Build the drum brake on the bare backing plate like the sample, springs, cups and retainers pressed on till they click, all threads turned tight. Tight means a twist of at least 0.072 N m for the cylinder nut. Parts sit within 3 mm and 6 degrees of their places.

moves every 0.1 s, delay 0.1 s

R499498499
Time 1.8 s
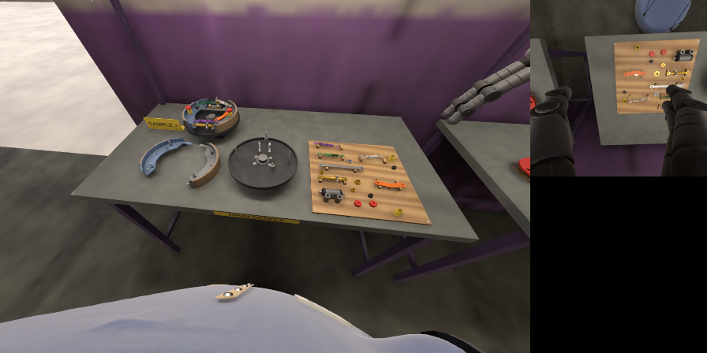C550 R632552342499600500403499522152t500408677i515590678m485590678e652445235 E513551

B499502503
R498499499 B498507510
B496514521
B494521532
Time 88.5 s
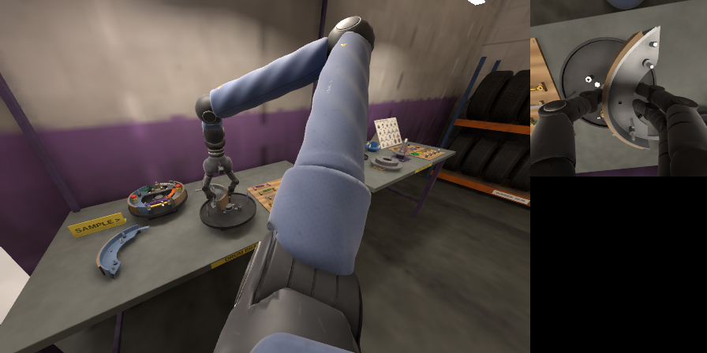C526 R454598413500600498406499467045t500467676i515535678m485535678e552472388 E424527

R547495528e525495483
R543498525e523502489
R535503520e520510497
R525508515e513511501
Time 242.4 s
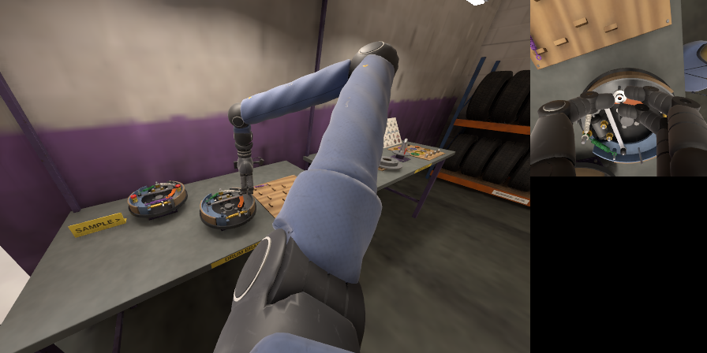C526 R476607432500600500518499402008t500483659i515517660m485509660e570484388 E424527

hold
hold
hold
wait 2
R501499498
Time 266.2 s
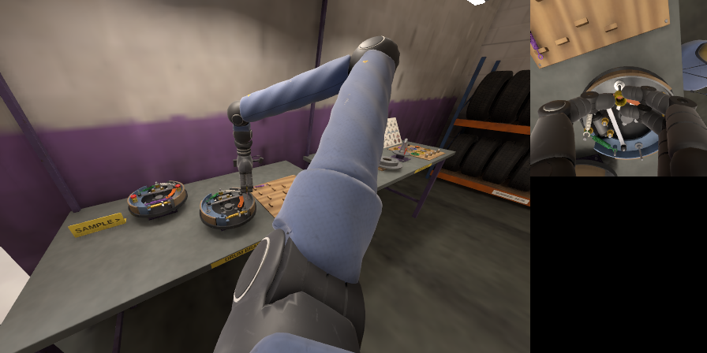C526 R475604432500600499517499402007t500483658i515514660m485513660e569482387 E424527

hold
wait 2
R502499498
Ri500495497
R502498498
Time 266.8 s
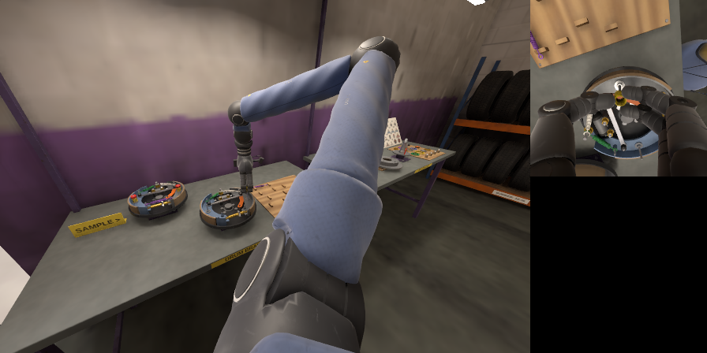C526 R475605432500600499518499402007t500483658i515514660m485513660e569482387 E424527

hold
hold
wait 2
R501500500
R501501501
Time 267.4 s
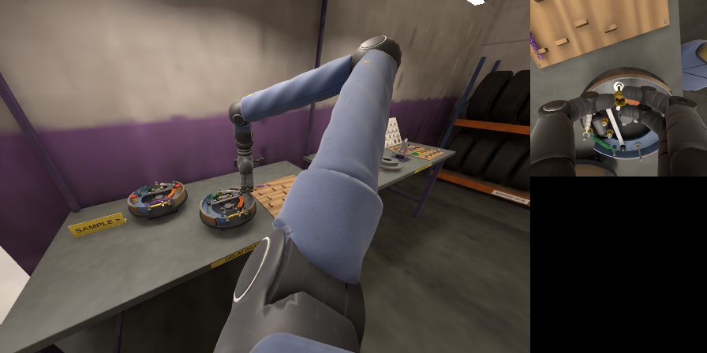C526 R476604432500600499518499402007t500483658i515513660m485513660e569482386 E424527

R501503500
R500503499
R500503498
R500503498
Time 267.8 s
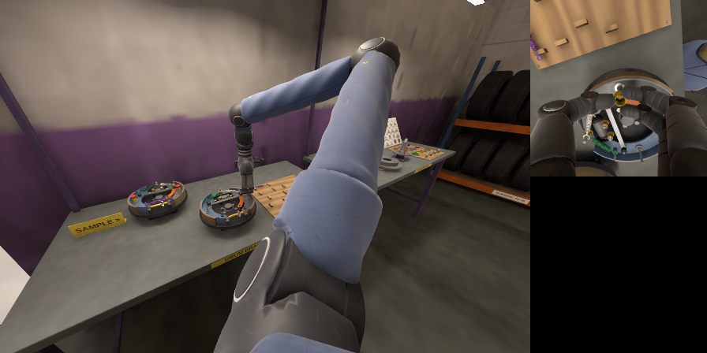C526 R476606432500600499518499402007t500483658i515513660m485513660e569482387 E424527

R501504498
R501504499
R501503499
R500503499
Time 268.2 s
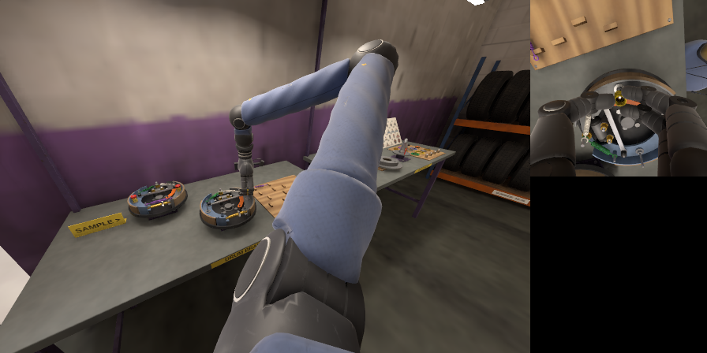C526 R476608432500600499518499402007t500483658i515513660m485513660e569483388 E424527

R500504499
R501504499
R501503499
R501503498
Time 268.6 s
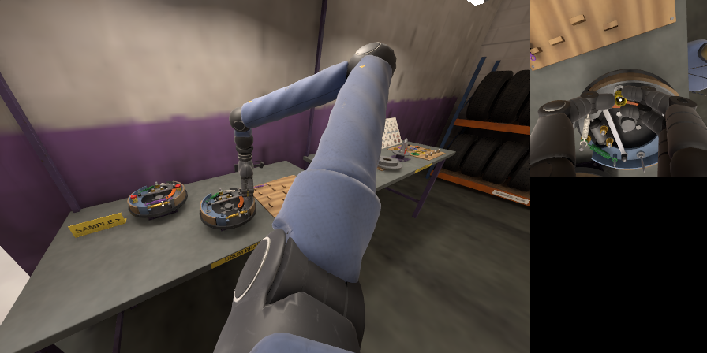C526 R476611432500600499518499402007t500483658i515513660m485513660e569484389 E424527

R500503498
R500504499
R500504499
R500503499
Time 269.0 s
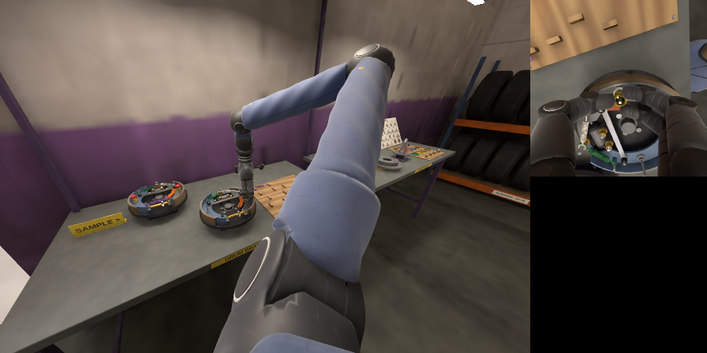C526 R476613432500600499518499402007t500483658i515513660m485513660e569485389 E424527

hold
hold
Rt500502499i500496498
Rt500501499i500499499m500500501
Rt500499500i500501500m500501500
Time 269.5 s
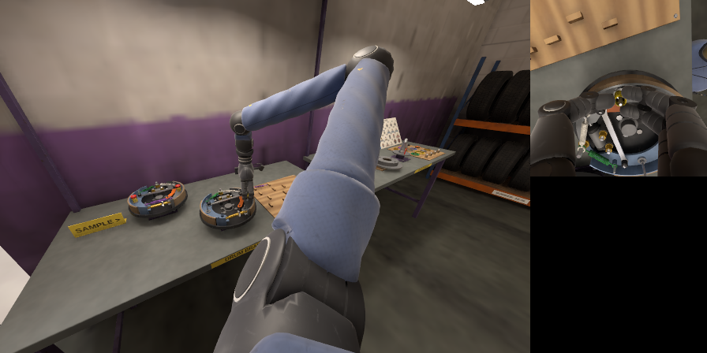C526 R476614432500600499518499402007t500483658i515513659m485513660e568486390 E424527

Rt500498500i500502500m500502500
Rt500497500i500503500m500503500
Rm500503500
hold
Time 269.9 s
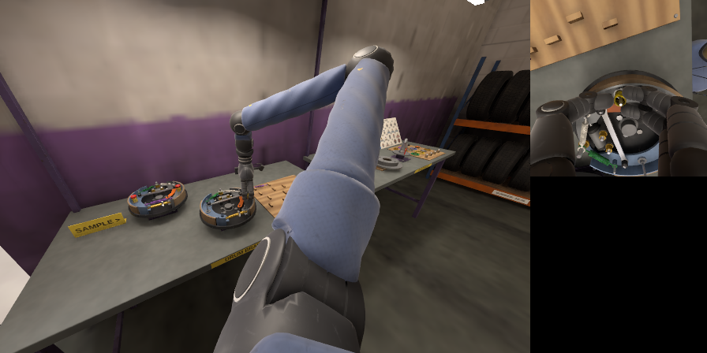C526 R476614432500600499518499402011t500481659i515515659m485515660e568486390 E424527

Rt500501500
R501497499t500501500i500502501m500501500
R501489499m500501500
R502480500m500501500
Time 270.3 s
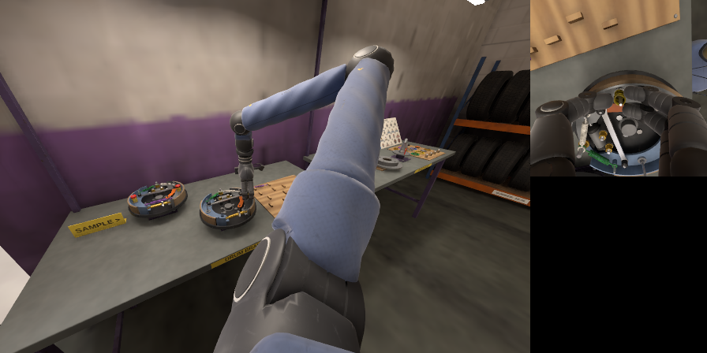C526 R476613432500600499518499402014t500481658i515517660m485517660e568486390 E424527

R509478508500499500500
R520481519500498500500
R531490531500496500500
R539498540501495500500
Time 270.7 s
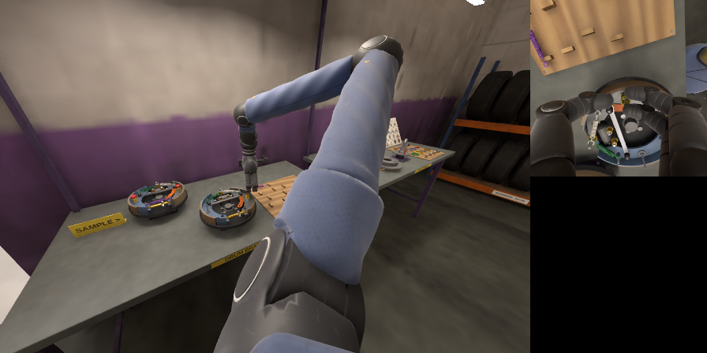C526 R483606441500600499521499402014t500481658i515518660m485518660e571481385 E424527

R543504544501494500500
R544507545500493499500
R545509545501492499500
R544509545501491499500
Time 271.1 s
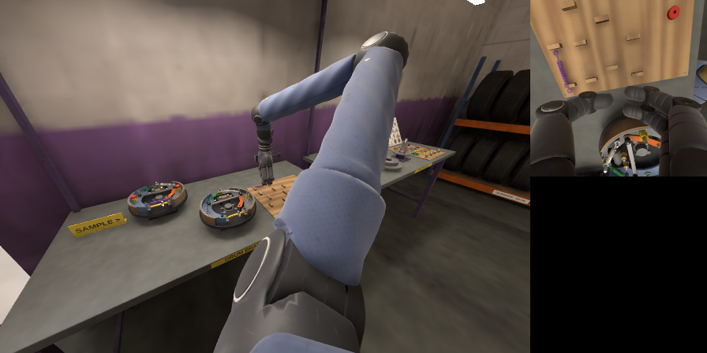C526 R499608458500600498529498404014t500481658i515518660m485518660e571480384 E424527

R544509545501491500500
R545510545501491500500
R544510545501491499500e489514516
R544509545502491499500
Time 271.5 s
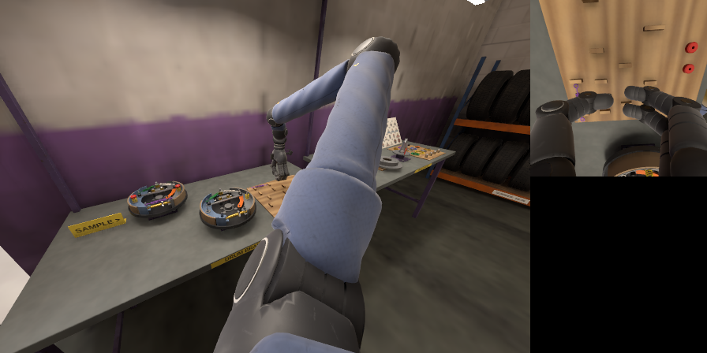C526 R520614480499600498543498410014t500481658i515518660m485518660e567483388 E424527

R544509545501491499500
R544509544501492499500
R542509544501493499500
R539509541502494500500
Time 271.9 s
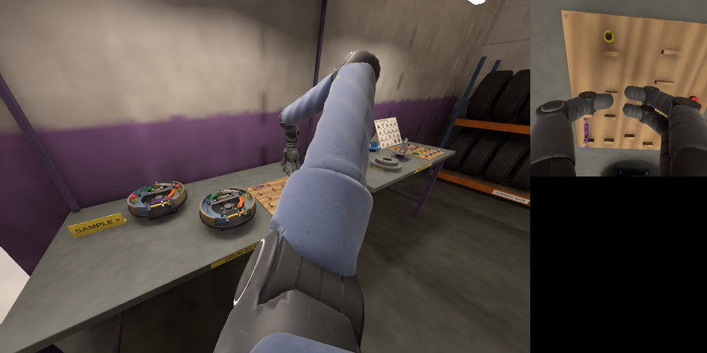C526 R539618500500600498554498416014t500481658i515518660m485518660e560489396 E424527

R534510535502495500500
R528510527501496499500
R518512517
R508514509501499499500
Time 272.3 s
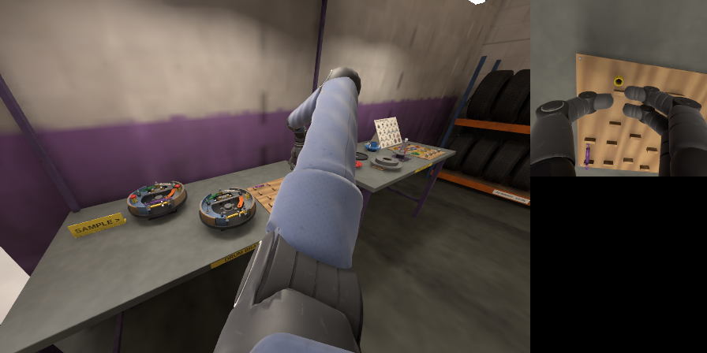C526 R550622512500600498559499419014t500481658i515518660m485518660e555496401 E424527

R503509503
R501503499
R500499498501500500500
hold
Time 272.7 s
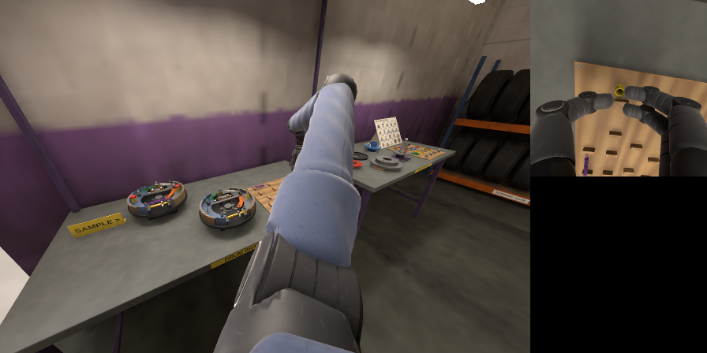C526 R552626513500600499559499419014t500481658i515518660m485518660e554500404 E424527

Rt500497500i500503500m500503500
R500504498
R499511497m500503500
R499515497
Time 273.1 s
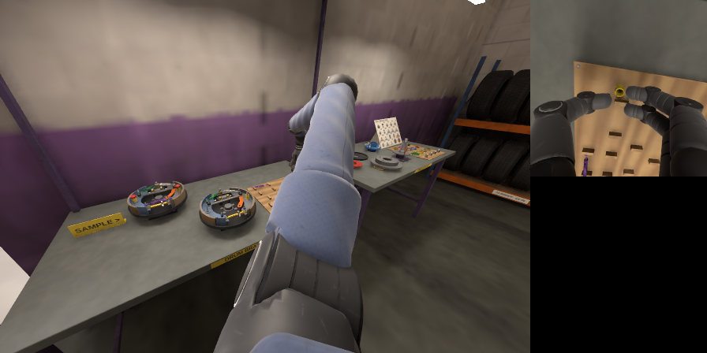C526 R552628513500600499559499419019t500478658i515520660m485520660e555500404 E424527

R500514498
R500511499
R500508499
R500505498
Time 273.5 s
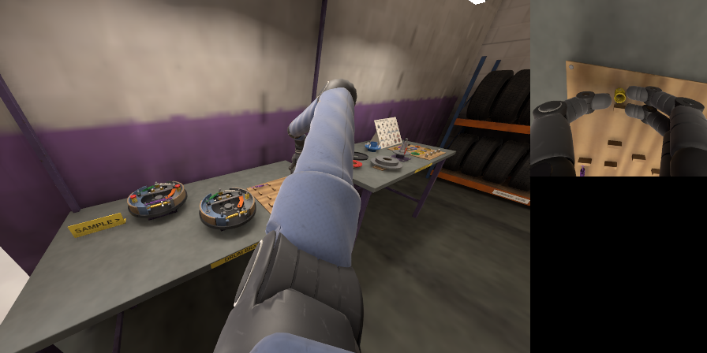C526 R551634513500600499559499419020t500478658i515521660m485521660e555503405 E424527

R500502498
hold
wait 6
Rt500506500i500495500m500495500
hold
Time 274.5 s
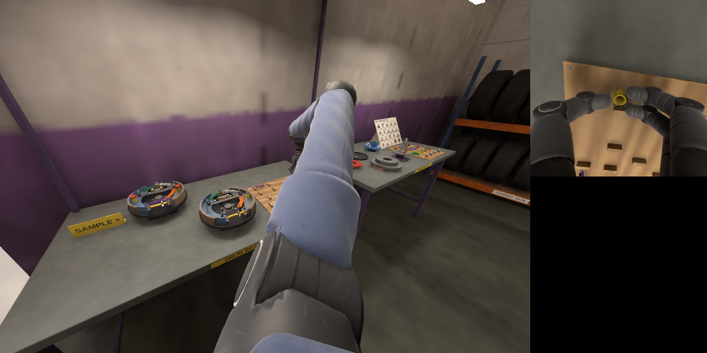C526 R551635513500600499559499419020t500478658i515520660m485521660e556504405 E424527

Ri500495500m500495500
Rt500503500i500495500m500495500
Rt500498500i500498500m500495500
Rt500498500m500499500
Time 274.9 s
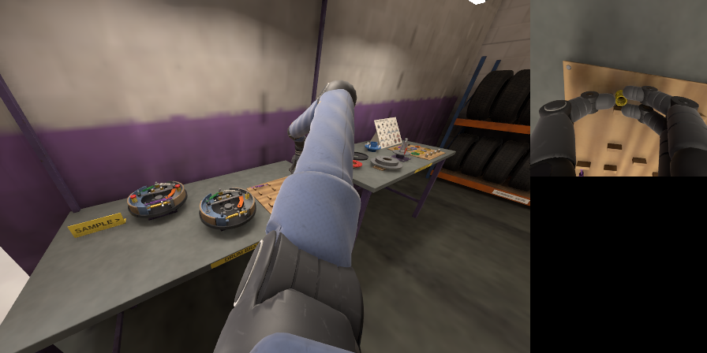C526 R551635513500600499559499419009t500483659i515515660m485515660e556504405 E424527

Rt500501499i500499499m500500499
hold
Rt500503499i500498499
Rm500499500
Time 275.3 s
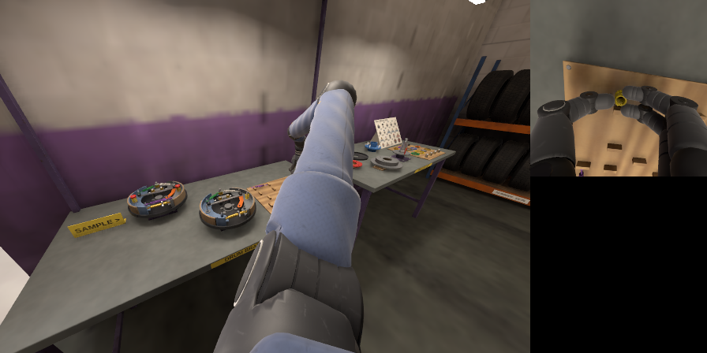C526 R551635513500600499559499419009t500483658i515515660m485515660e556504405 E424527

hold
hold
R500488499
R498479498t500502499m500498499e497501501
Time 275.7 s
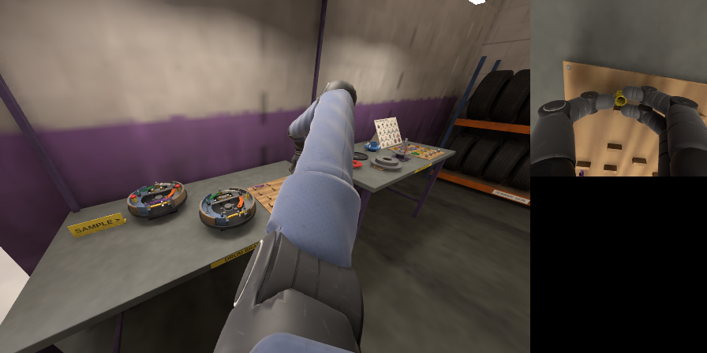C526 R551635513500600499559499419009t500483658i515514660m485514660e556504405 E424527

R493472492
R484472484500499500500
R473475474
R462482465500498500500
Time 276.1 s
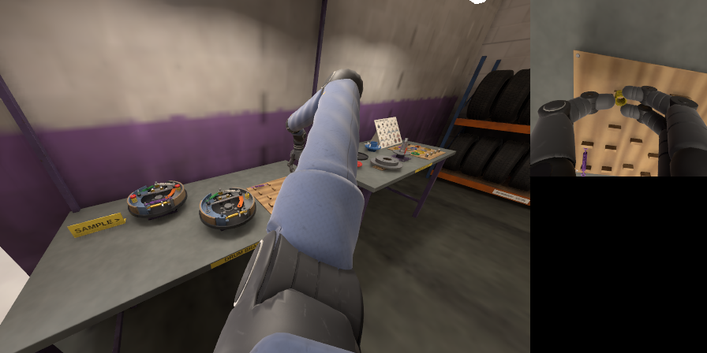C526 R545623507500600500560500420008t500483658i515514660m485514660e558494399 E424527

R456485460
R455485459499497501500i500497499
R455485459499497501500t500503499
R454485458499497501500
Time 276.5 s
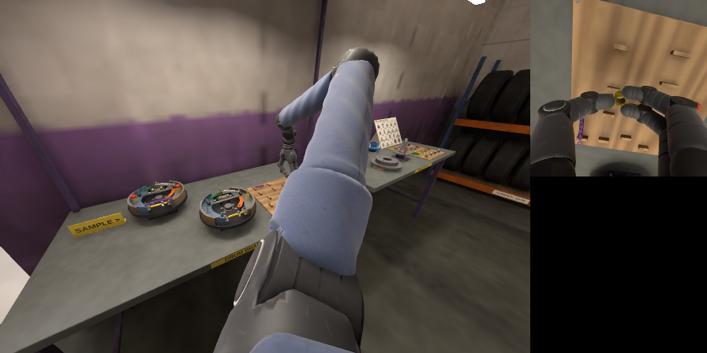C526 R526617490500600500563500422008t500484658i515514660m485514660e562483391 E424527

R454485458499496501500e502491493
R454485458499496501500e501493495
R454485458499497501500e499494496
R454485458499497501500e497494497
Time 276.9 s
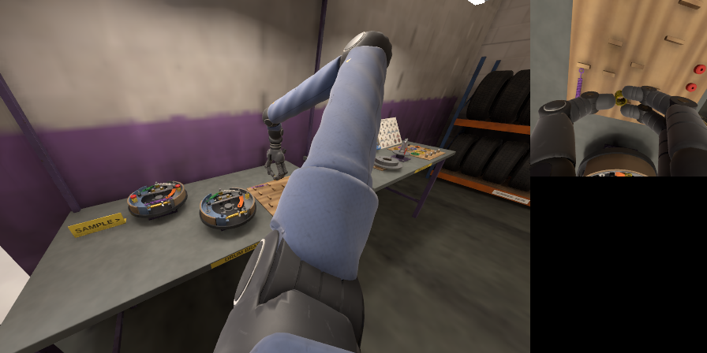C526 R507611473500600501567500426008t500484658i515514660m485514660e563477386 E424527

R454485458499496501500e495496499
R454485458499496500500e493497501
R454486458499496500500e492498503
R454488458498496501500e490499505
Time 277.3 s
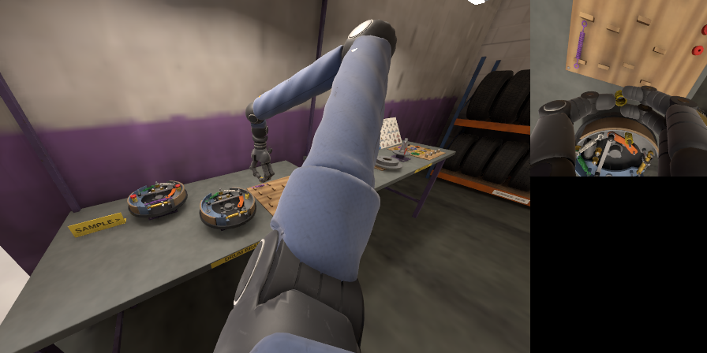C526 R490605457501600501570500429008t500484658i515514660m485514660e563474384 E424527

R454491457498496501500
R453494457499496501500
R453496457499497501500
R453497457499497501500
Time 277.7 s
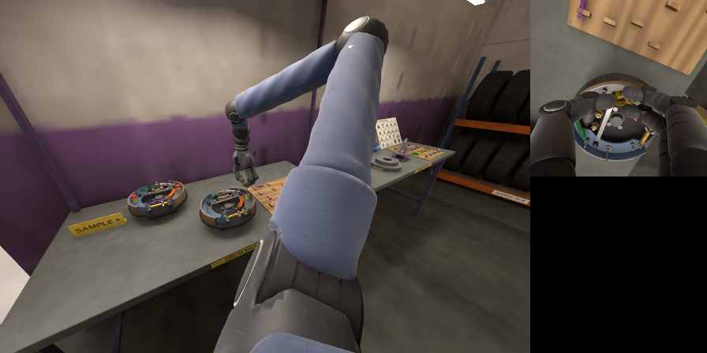C526 R467602437500600500575500434008t500484658i515514660m485514660e557473387 E424527

R453498457499497501500
R454498457499497501500
R456498459499497501500
R459498462
